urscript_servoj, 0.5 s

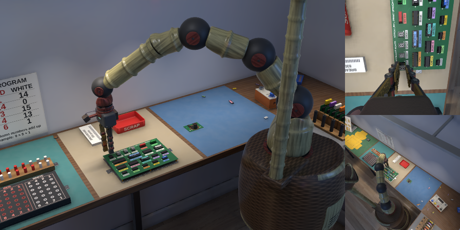R joints -34 39 24 65 0 52 139, 623 402 67, -1 0 -100, -97 26 0, 18. Torso joints 248. Base. Camera -521 1213 990, 60 -63 -49, -73 -69 -1
servoj([-0.5942, 0.6780, 0.4112, 1.1413, 0.0002, 0.9109, 2.4290])
rq_move(221)
set_torso([0.248])
set_base([0.000, 0.000, 0.0000])

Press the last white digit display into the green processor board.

servoj([-0.5926, 0.6859, 0.4179, 1.1413, 0.0055, 0.8930, 2.4232])
rq_move(255)
set_base([0.000, 0.000, 0.0001])
